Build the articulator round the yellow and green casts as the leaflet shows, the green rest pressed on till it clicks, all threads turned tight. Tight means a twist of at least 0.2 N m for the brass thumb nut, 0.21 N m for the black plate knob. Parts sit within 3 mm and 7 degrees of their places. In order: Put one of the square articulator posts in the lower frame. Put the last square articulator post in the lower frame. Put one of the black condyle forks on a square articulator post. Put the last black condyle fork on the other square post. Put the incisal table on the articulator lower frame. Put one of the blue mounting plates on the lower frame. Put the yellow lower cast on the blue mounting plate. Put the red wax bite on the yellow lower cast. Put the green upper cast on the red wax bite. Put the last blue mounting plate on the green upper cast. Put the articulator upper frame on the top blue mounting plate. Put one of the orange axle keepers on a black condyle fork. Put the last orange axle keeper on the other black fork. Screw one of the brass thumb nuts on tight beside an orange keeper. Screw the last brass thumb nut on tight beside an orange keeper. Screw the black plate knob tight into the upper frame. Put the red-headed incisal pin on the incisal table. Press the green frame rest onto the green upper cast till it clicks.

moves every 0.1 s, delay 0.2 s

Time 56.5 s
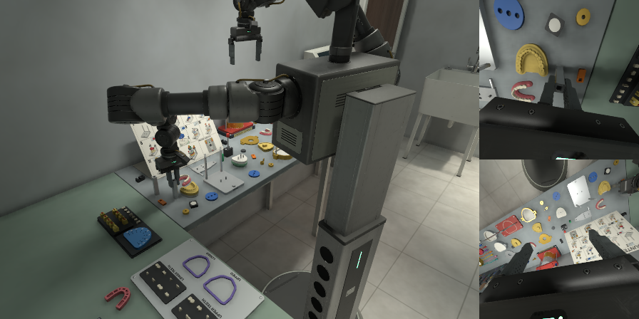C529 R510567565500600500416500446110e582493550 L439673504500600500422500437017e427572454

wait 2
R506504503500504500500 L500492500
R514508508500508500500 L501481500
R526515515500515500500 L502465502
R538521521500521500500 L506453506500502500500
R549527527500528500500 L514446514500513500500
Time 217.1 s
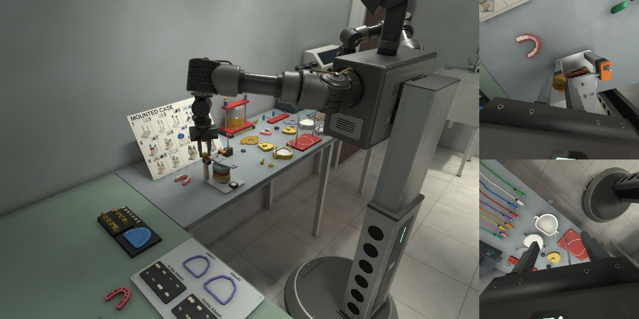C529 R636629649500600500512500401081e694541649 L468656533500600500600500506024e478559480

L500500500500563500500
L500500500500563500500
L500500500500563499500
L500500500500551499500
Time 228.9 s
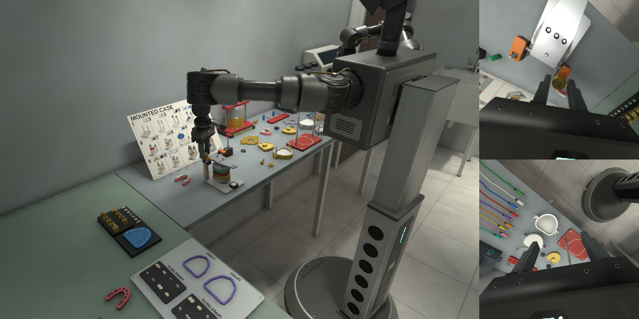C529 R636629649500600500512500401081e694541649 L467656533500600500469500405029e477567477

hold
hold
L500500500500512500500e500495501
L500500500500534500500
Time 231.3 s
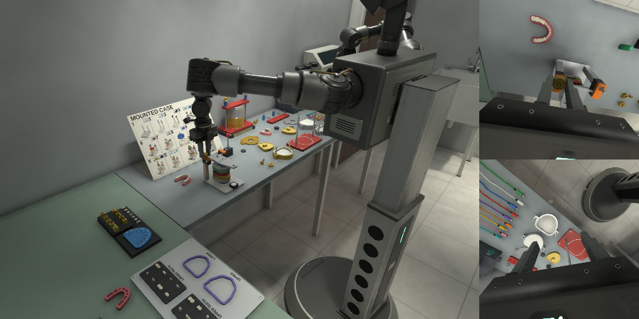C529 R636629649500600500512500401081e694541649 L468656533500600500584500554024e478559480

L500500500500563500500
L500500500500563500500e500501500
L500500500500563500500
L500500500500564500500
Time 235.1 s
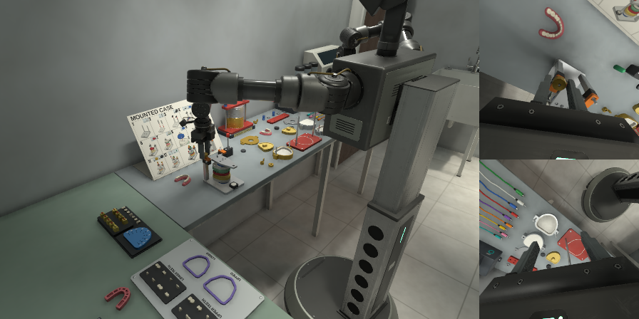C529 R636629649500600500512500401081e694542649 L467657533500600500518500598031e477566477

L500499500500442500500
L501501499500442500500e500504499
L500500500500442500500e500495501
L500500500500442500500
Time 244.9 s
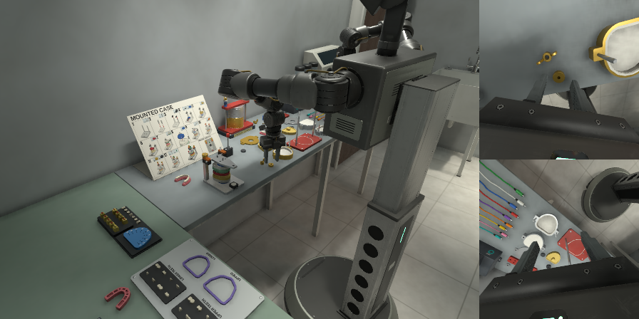C529 R636629649500600500512500401081e694541649 L542681565500600500594500533045e498581537

L500515499
L500518499
L499515500
L500509500
hold
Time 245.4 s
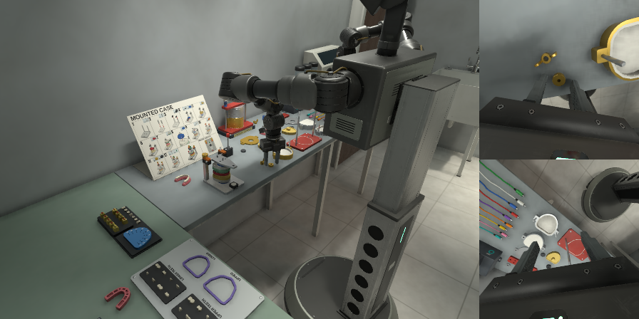C529 R636629649500600500512500401081e694541649 L542686565500600500594500533045e498586537

hold
L500500500500500500460
L500500500500500499460
L500500500500500499460
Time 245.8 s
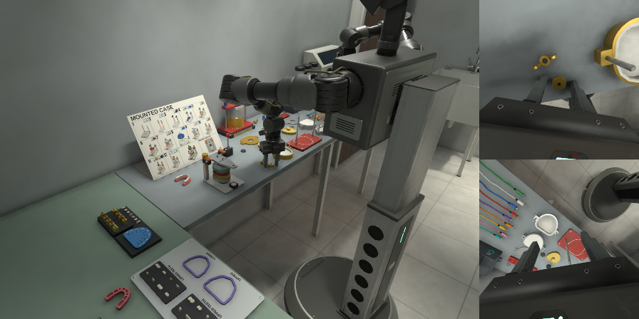C529 R636629649500600500512500401081e694541649 L542688565500600500594500533045e498586537

hold
L500500499500500500469
hold
hold
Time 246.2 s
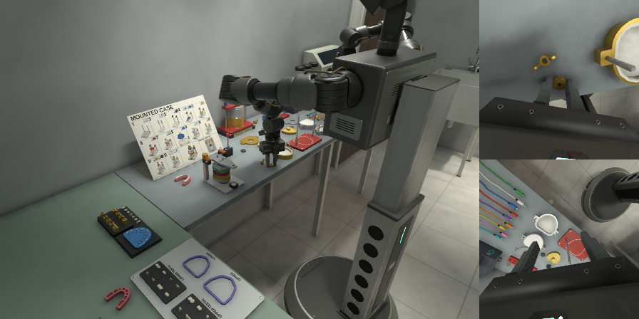C529 R636629649500600500512500401081e694541649 L542688565501600500594499533024e498586536

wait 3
L499492500
L499483500500500501500
L498468500
L496459499500498500500
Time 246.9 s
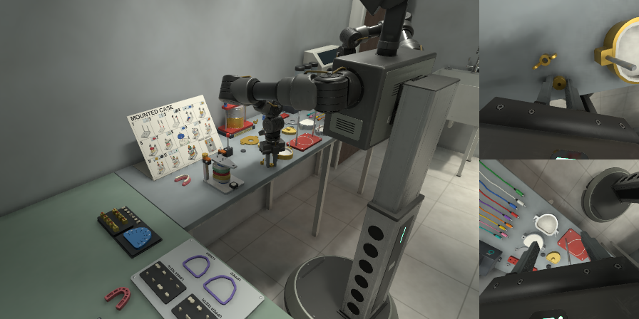C529 R636629649500600500512500401081e694541649 L541685565500600500594500533024e498584536

L490458497500487500500
L485467495499475500500
L481476494499462500500
L479482495499455500500e487487481
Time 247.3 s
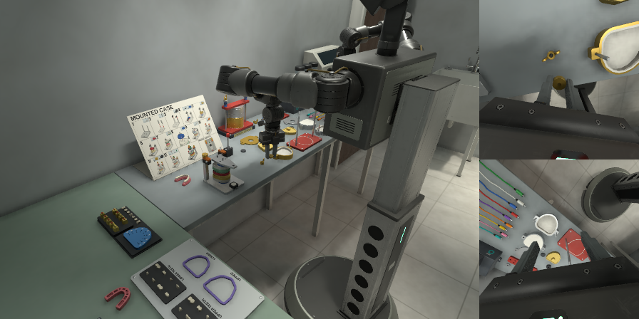C529 R636629649500600500512500401081e694541649 L538671564500600501589500546024e494574533

L477486494500452500500e487490479
Re499499500 L475488493500450500500e487491478
L475489492500450500500
L474490492500451500500
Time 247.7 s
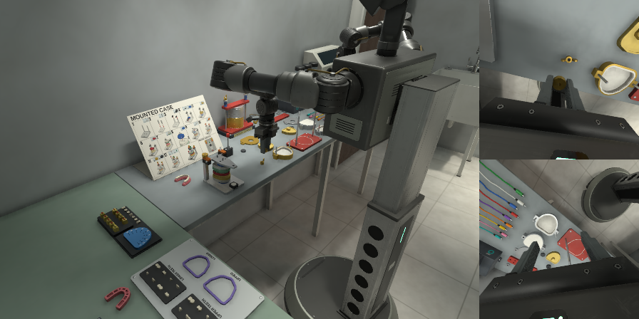C529 R636629649500600500512500401081e694541649 L531665562500600500553500585024e489570525

L474488493500451500500e490490478
L473488493500450501500e492482481
L474489493500451500500e493483481
L474489493500451500500
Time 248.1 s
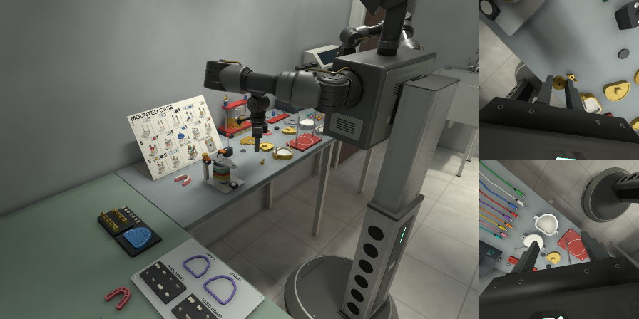C529 R636629649500600500512500401081e694541649 L521661560500600500491500600024e485566517

L474489492500451500500
L473488492500450500500
L473489492500450500500e494492479
L474489492499450500500e496486483
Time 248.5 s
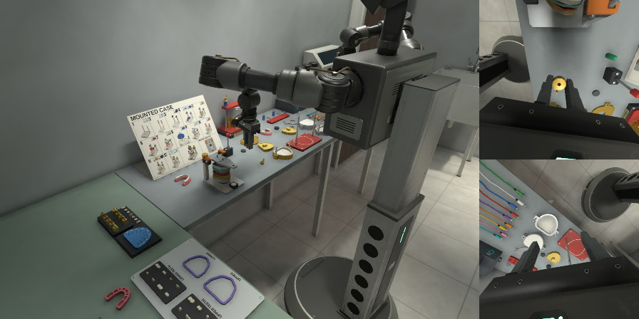C529 R636629649500600500512500401081e694541649 L511657557500600500433500574024e482563508

L475489493499451500500e497485484
L474488493500451500500e497491483
L474489493500451501500
L473489492500451501500e497491483
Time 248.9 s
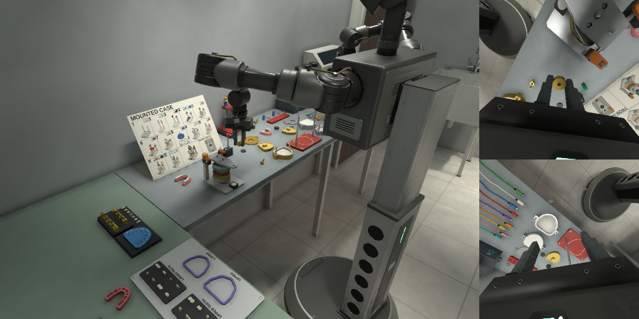C529 R636629649500600500512500401081e694541649 L501653554500600500402500518024e481559502

L472490492500451500500e498489484
L471490492500451500500e498491484
L476493493500453500500e498499487
L481497494500457500500e498503490
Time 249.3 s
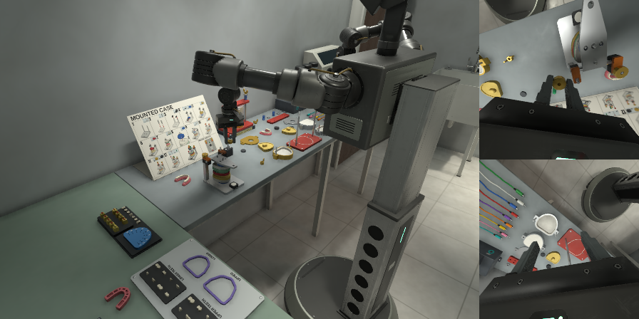C529 R636629649500600500512500401081e694541649 L491649551500600500411500455024e480556495

L487500497500470500500
L492502498500483500500
L496504499
L499505499500498501500
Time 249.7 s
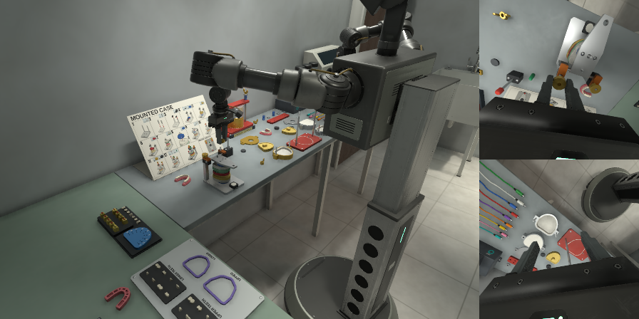C529 R636629649500600500512500401081e694541649 L484648549500600500443500418024e479557493

L500504500
L500503500
hold
hold
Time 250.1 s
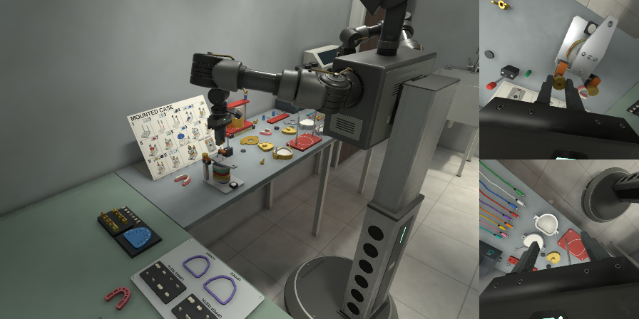C529 R636629649500600500512500401081e694541649 L483650549499600500446500416024e479558493

hold
L500502500
L500505501500500499500
L500508501
L500511500
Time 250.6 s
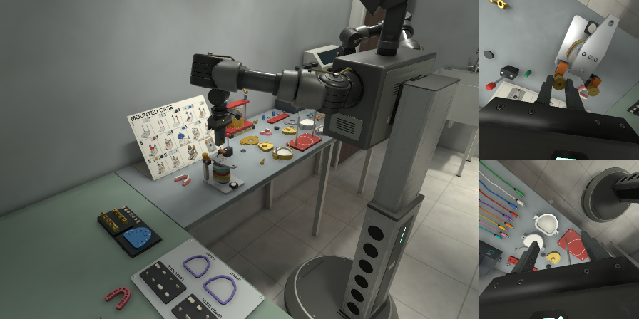C529 R636629649500600500512500401081e694541649 L483650549500600500446500416024e479559493

L500512500
L500511499
L500507500
L500503500
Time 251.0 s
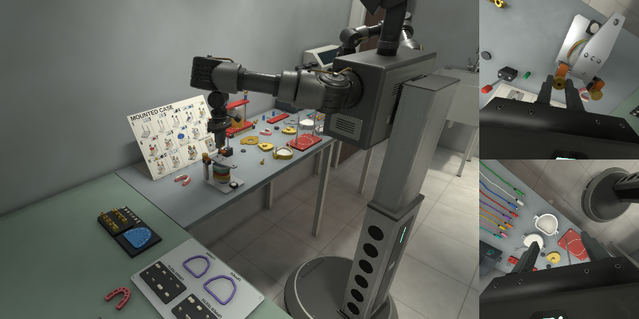C529 R636629649500600500512500401081e694541649 L483654549501600500446500416024e479561494

hold
hold
L500501500500522500500
L500501500500545500500e501493502
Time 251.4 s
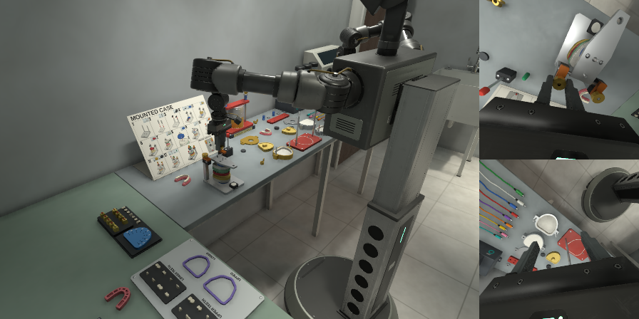C529 R636629649500600500512500401081e694541649 L483656549500600500445500417024e479562494

L500501500501561500500
L500501500501563500500
L500501500500563500500e501492502
L500501500500562500500
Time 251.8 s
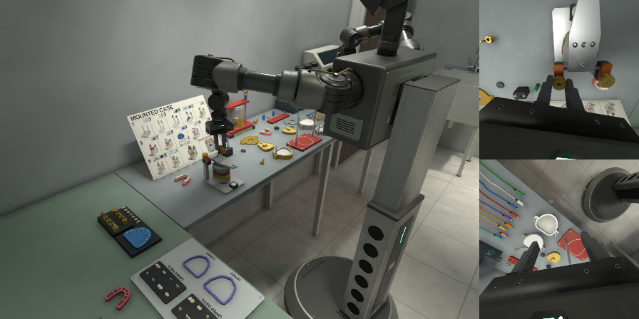C529 R636629649500600500512500401081e694541649 L483656549500600500405500467024e479560494

L500501499500562500500e502490504
L500501499500563500500e501497502
L500501499500563500500
L500501499500562500500
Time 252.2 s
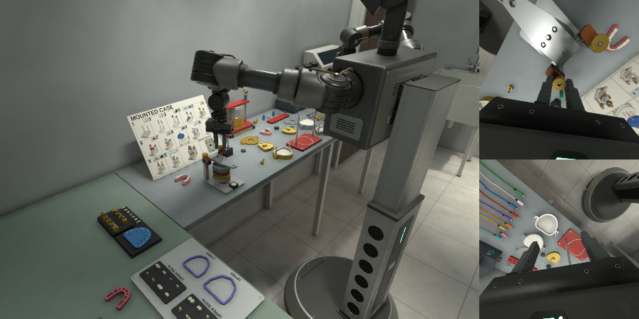C529 R636629649500600500512500401081e694541649 L483656549500600500417500556024e480557496

L500501500500562500500e500502501
L499501500500563500500
L499501500500563500500
L499501500500563500500
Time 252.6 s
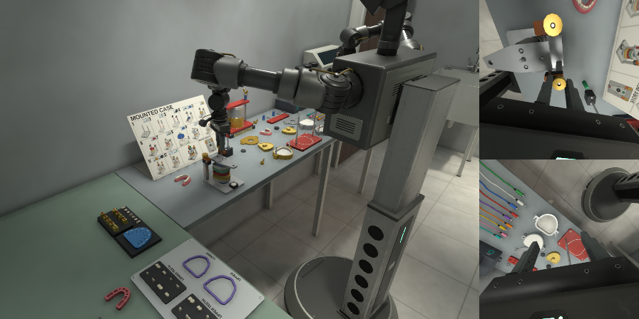C529 R636629649500600500512500401081e694541649 L483656549500600500473500596024e480557496

L499501500500562500500e499505499
L499501500501562500500
L499501500501561500500
L499501500500562500500e500500500
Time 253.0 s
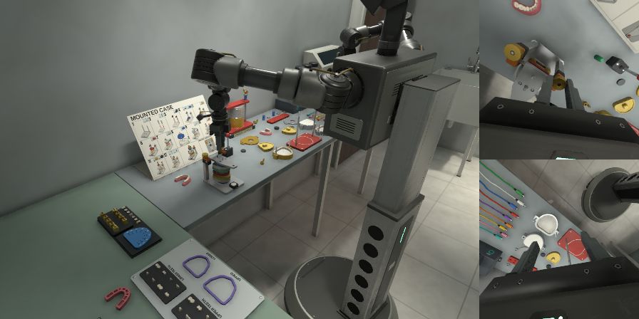C529 R636629649500600500512500401081e694541649 L483656549500600500552500585024e480557495

L499501500500562500500
L499501500500563500500
L500501501500563500500e500502501
L500501501500562500500
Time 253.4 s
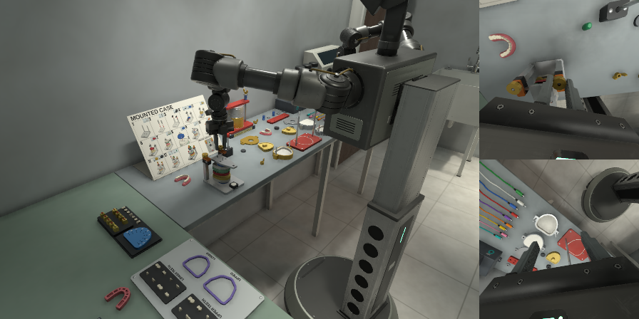C529 R636629649500600500512500401081e694541649 L483656549500600500598500520024e480557496

L500501501500562499500
L500501501500563499500e500500501
L500501501500563500500
L500501500500563500500
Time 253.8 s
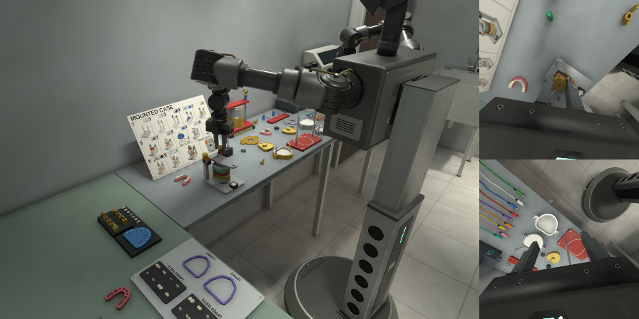C529 R636629649500600500512500401081e694541649 L483656549500600500576500435024e480557496

L500501500500563499500
L500501500500559499500
L500501500500541500500
hold
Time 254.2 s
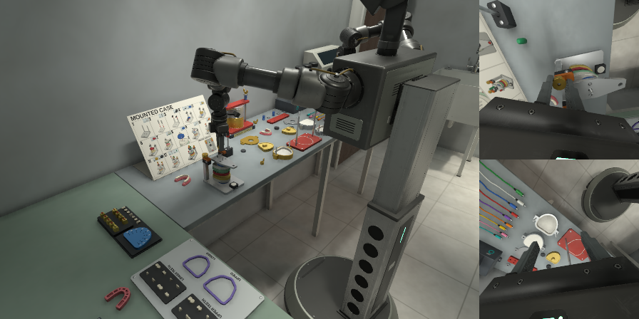C529 R636629649500600500512500401081e694541649 L483656549500600500516500401024e480555496

hold
hold
L500501500500500500510
L500501500500500500507
hold
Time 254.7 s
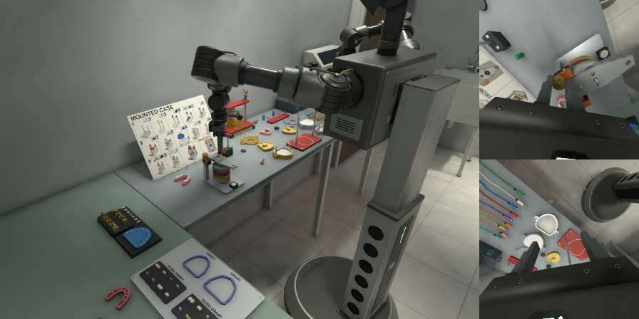C529 R636629649500600500512500401081e694541649 L483656549500600500499500400024e480555497

hold
L500499500500496500500
L501499500500477500500
L500499500500455500500
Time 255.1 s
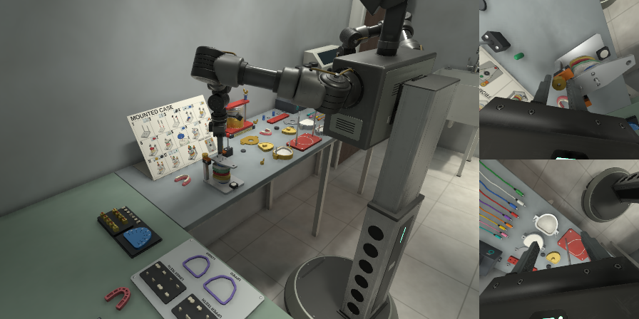C529 R636629649500600500512500401081e694541649 L483656549500600500499500400031e480555497

L500499500500441500500
L499499500500437500500
L500500500500437500500
L500500500500437500500
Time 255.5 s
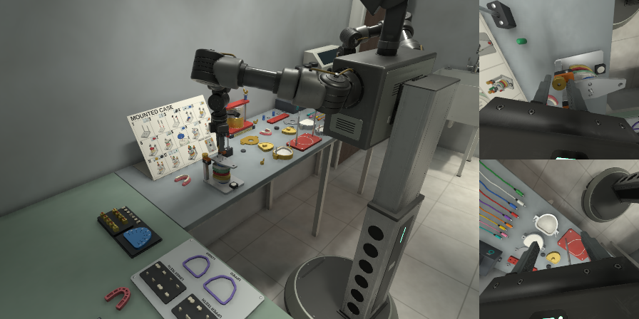C529 R636629649500600500512500401081e694541649 L483656549500600500553500415031e479558495

L501500500500436500500e499506498
L500500499500436500500
L500500500500437500500
L500500500500438500500
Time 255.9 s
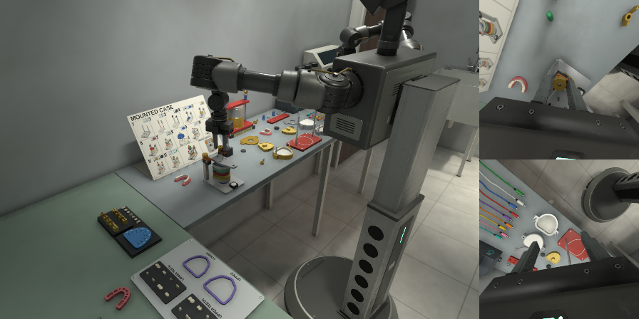C529 R636629649500600500512500401081e694541649 L483656549500600500600500492031e479561494

L500500500500437500500
L500500500500437500500e500505500
L500500499499436500500e500500501
L500500500499437500500e500496501
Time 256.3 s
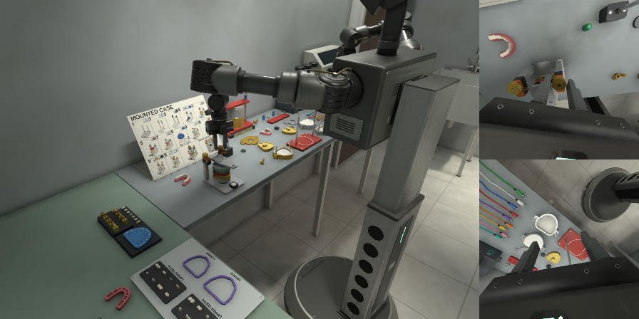C529 R636629649500600500512500401081e694541649 L483656549500600500574499567031e478564493

L501499500500437500500
L501500500500437500500
L500500500500437500500e500498500
L499500500499437500500
